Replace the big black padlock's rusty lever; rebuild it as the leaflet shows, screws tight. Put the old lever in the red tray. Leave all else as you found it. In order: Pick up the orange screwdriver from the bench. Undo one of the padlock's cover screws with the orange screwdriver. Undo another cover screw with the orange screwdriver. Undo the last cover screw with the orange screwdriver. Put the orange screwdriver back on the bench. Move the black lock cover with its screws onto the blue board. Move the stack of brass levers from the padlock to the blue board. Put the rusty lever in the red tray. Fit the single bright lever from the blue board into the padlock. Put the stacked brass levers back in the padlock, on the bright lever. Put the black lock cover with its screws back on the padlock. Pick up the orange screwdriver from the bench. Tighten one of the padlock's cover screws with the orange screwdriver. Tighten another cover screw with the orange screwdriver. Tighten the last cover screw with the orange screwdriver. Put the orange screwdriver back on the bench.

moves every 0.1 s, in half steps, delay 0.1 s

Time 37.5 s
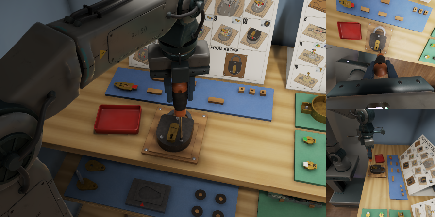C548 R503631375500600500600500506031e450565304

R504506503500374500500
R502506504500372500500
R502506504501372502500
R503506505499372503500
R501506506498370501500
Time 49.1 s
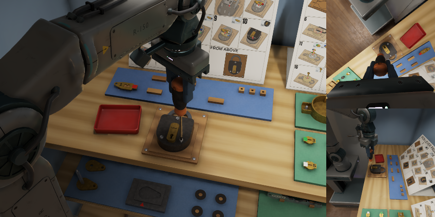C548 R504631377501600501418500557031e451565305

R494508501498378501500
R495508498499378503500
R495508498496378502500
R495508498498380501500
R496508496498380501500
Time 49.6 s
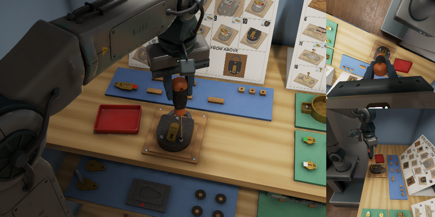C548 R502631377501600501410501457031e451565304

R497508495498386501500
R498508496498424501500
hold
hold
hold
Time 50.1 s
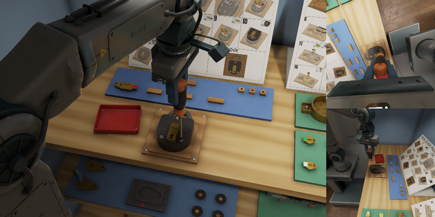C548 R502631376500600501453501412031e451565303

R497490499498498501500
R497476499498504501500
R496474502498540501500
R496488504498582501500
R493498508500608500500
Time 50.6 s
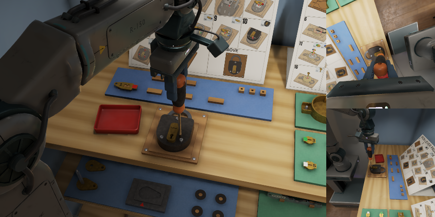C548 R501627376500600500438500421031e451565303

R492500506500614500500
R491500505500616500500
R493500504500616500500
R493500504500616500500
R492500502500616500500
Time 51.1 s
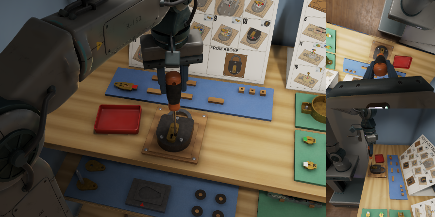C548 R499627378500600500400500510031e451565304

R492500502500616500500e504500496
R492500502500616500500
R492500502500616500500
R493500499500616500500
R490500498500616500500
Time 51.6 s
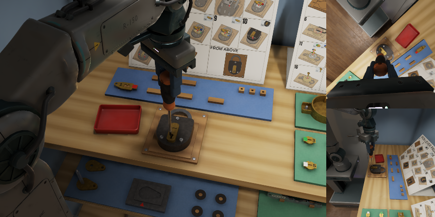C548 R497627378500600500456500590031e451565303

R490500498500616500500
R488502499500616500500
R488502499500616500500
R487500500500616500500
R487500500500616500500
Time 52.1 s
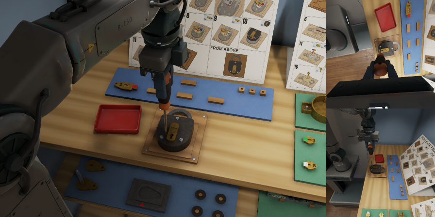C548 R495628378500600500554500584031e450565302

R485500501500616500500
R487500500500608500500
R491498500500570500500
R496500500500530500500
hold
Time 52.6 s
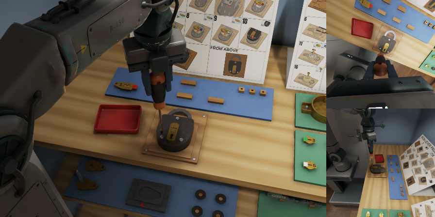C548 R491628378499600500598501519031e448565301

hold
R501508502501498497500
R500514500
R500518500
R500516500
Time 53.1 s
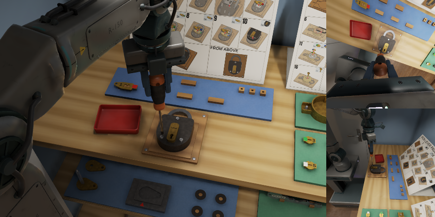C548 R491630378501600500598499518031e448565301

R501514502
R500512500
hold
hold
R500502500
R500494500
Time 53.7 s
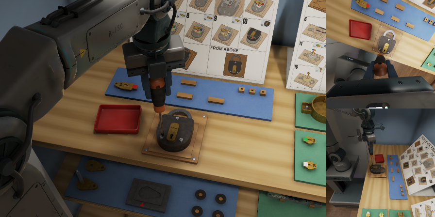C548 R491631378501600501598499518031e448565301

R499492498
R498494496
R499504498
R499512498
R500514500
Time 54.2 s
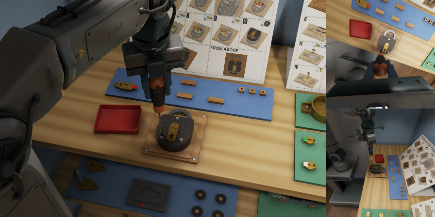C548 R491631378501600501598499518031e448565300

R502510499
hold
R502508499
hold
hold
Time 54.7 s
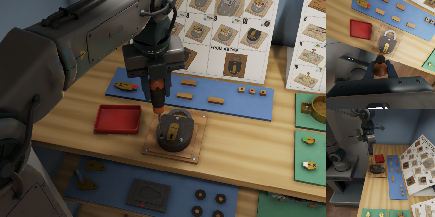C548 R491631378500600501598500518031e448565300

R503508501497450499500
R504508503497402499500
R504508503497376499500
R502508504497372499500
R502508504497372499500
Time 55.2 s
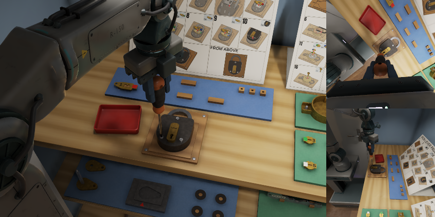C548 R492631378500600501559499581031e449565301

R500508504497372499500
R500508504498372501500
R500506504498372501500
R497506504498372501500
R495506503497372499500
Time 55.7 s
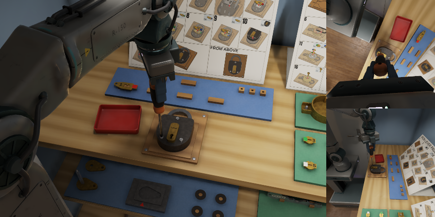C548 R492631379501600501453499588031e450565301

R495506503497372499500
R496506500496372502500
R496506500496374502500
R495506498496374500500
R494506496496372500500
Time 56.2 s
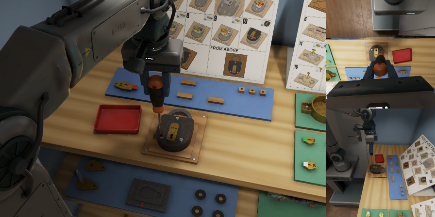C548 R491631380501600501400501498031e451565300

R496506496496372500500
R497506495496372500500
R497506495496372500500
R499506494496372500500e511502495
R498506492496374500500
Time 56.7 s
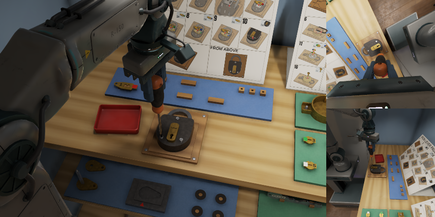C548 R490631379500600502458502409031e452565299

R501506493497374499500
R501504493497382499500
R502496495496422497500
R501488497497474499500
R502486499497542499500
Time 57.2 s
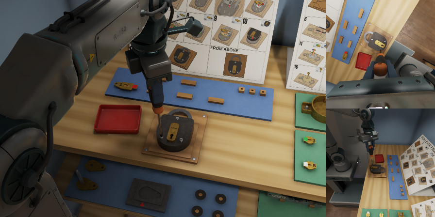C548 R490630378500600501533501406031e453565297

R499494503498594501500
R498500505500620500500
R500500504500626500500
R502500504502626499500
R503500505500626500500
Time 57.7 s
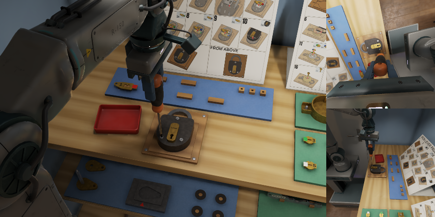C548 R490630379501600500441501419031e452565299

R502500504500626500500
R504500503500626500500
R504500500502626499500
R504498500502626499500
R504498500500626500500
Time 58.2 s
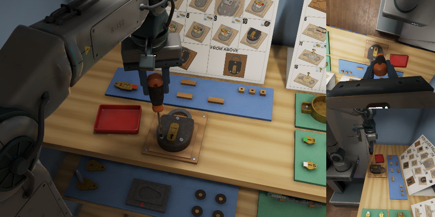C548 R491630380501600500401501517031e451565300

R504500500500626500500
R504500498500626500500
R503500496502626499500
R503500496502628499500
R502500495502628499500
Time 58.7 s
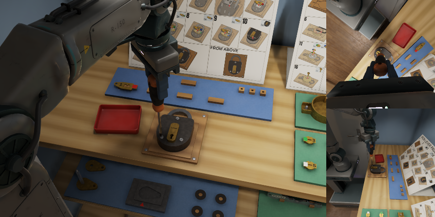C548 R492630379501600500471500596031e450565301

R500498496503626501500
R500498496503626501500
R500500496500626500500
R498500496500626500500
R496500497500626500500
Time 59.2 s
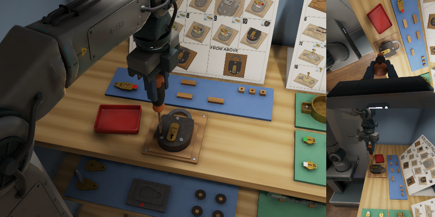C548 R492630378501600500573500568031e448565301

R496500497502618499500
R497508499502578499500
R499514498
R500512500500506500500
R502508499
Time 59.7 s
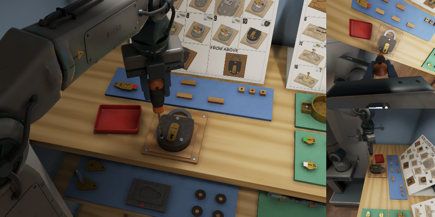C548 R491631378501600501598499518031e447565300

hold
R500506500
hold
hold
R503506501497450499500
R503506501497400499500
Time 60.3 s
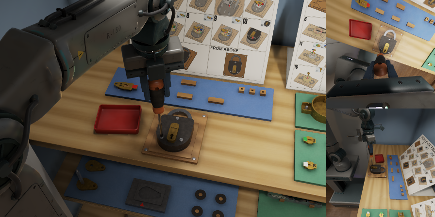C548 R491631378501600501596499528031e448565300

R504506503497374499500
R504506503498372501500
R502506504498370501500
R502506504498372501500
R500506504498372501500
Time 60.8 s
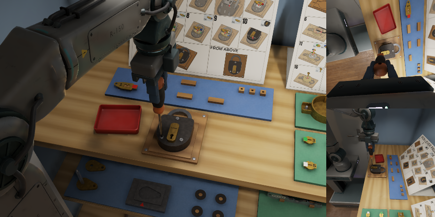C548 R492631379501600501518499598031e449565301

R498506505496372502500
R497506504497370499500
R495506503498370501500
R496506500498372501500
R496506500496372502500e511500499
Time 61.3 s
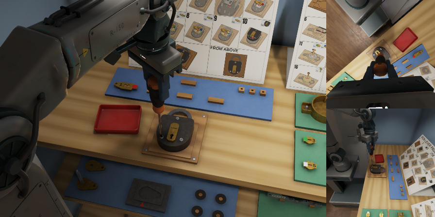C548 R491631380501600501420500560031e450565301

R496506500496372500500
R495506498496370500500
R495506498496372500500
R496506496496372500500
R497506495496372500500
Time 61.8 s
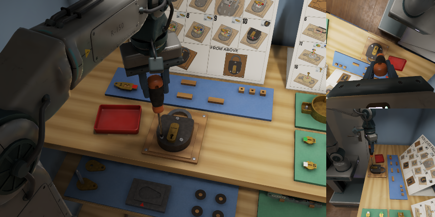C548 R490631380501600501411502455031e451565299

R497506495496370500500
R499506494496370500500
R499506494496372500500
R501506493497372499500
R501504493497380499500
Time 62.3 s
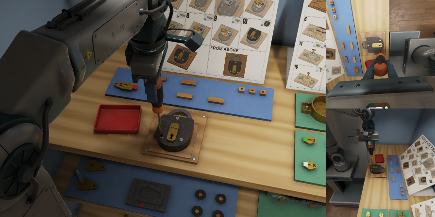C548 R489631379501600501501501400031e453565298

R502496495497420499500
R501488497497474499500
R500488500497542499500
R499494503500594500500
R500500504500620500500
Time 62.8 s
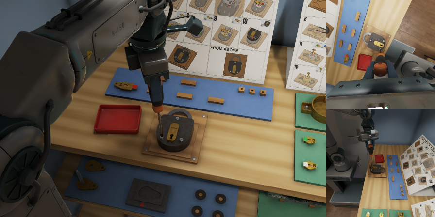C548 R489630379501600500503500400031e452565298

R502500504500626500500
R500500504500626500500
R500500504502626499500
R504498503502626499500
R505500502500626500500
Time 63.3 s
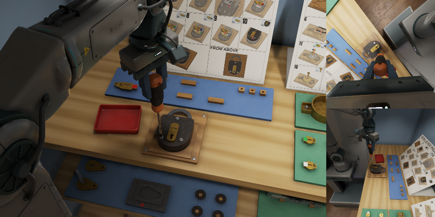C548 R490630379501600500412501452031e451565300

R504500503501626502500
R503500501502626499500
R504498500502626499500
R505500497500626500500
R504500498501626502500
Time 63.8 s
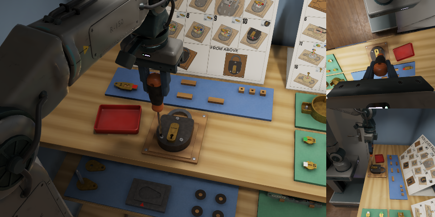C548 R491630380501600500418501557031e450565301

R503500496502626499500
R503498496502628499500
R503498496500628500500
R500500496501626502500
R500500496502626499500
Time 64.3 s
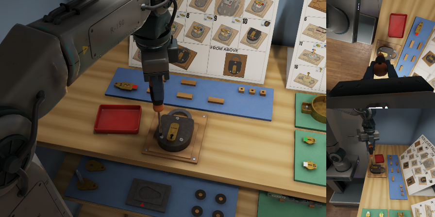C548 R492630379500600500515500599031e449565301

R497500495502626499500
R498498496502626499500
R496500497500626500500
R496500497500618500500e503500496
R499508498500578500500
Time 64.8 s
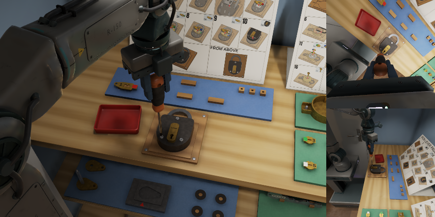C548 R491630378501600500595499532031e448565300

R500514500
R500512500500506500500
R500508500
hold
hold
R502506499497450499500
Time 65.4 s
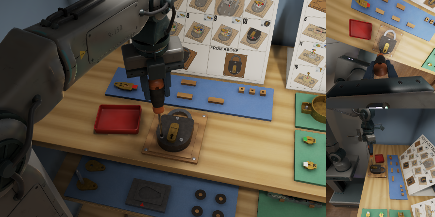C548 R491631378501600501598499518031e448565300

R503506501497400499500
R504506503498374501500
R502506504498372501500
R502506504498372501500
R500506504498372501500
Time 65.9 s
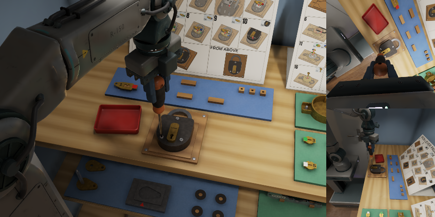C548 R492631378501600501549499587031e449565300

R500506504498372501500
R497506504498372501500
R497506504498370501500
R495506503498370501500
R495506503496372502500
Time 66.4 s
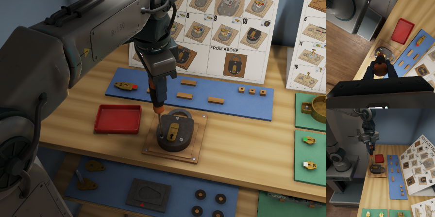C548 R491631380501600501444500583031e450565301

R494506501496372502500
R496506500496372502500
R495506498496370502500
R494506496496370502500
R494506496496372500500
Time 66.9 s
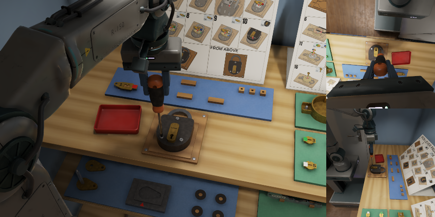C548 R490631380501600501401501486031e451565300

R496506496496372500500
R497506495496372502500
R499506494496372502500
R499506494497372499500
R499506494497372499500
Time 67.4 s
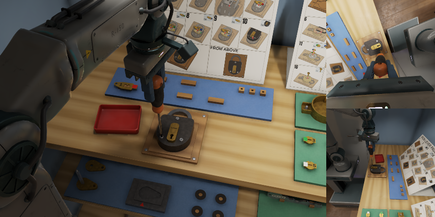C548 R490631379501600501468501405031e452565298

R501504493497378499500
R502496495497420499500
R501488497497474499500
R500486500498542501500
R499494503500594500500
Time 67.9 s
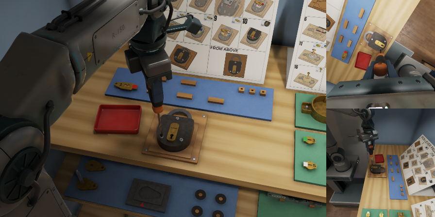C548 R490630378501600500531500405031e452565298

R500500504500620500500
R500500504500626500500
R501500506500626500500
R502500504500626500500
R504500503502626499500
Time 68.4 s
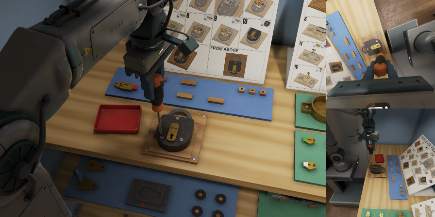C548 R490629379501600500433500426031e451565300

R504500503502626499500
R504500500502626499500
R505500502500626500500
R504498500501626502500
R504498498501626502500
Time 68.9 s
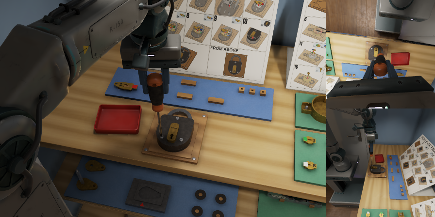C548 R491630380501600500404501527031e450565301

R503500496502628499500
R503500496502626499500
R503500496500626500500
R503498496500626500500
R500500496500626500500
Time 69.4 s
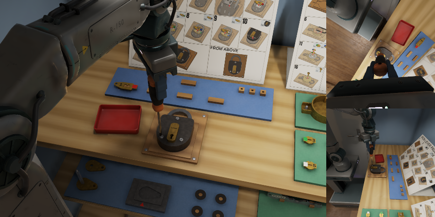C548 R492629379500600500482500598031e449565301

R498500496502626499500
R497500495502628499500
R498498496502628499500
R498498496502626499500e502500495
R496500497502618499500
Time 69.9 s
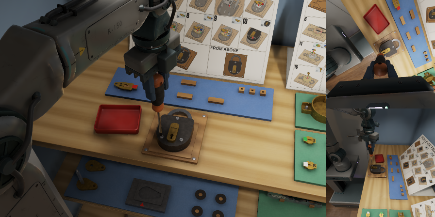C548 R491629378501600500580499560031e448565300

R497508499500576500500
R500514500500532500500
R500514500
hold
hold
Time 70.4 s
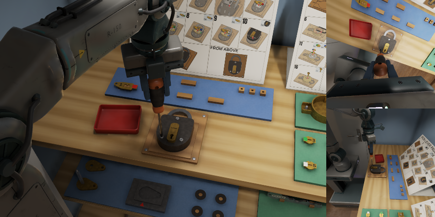C548 R491631378501600501598499518031e448565300

R500506500
hold
hold
R503506501498450501500
R504506503498400501500
R504506503498374501500
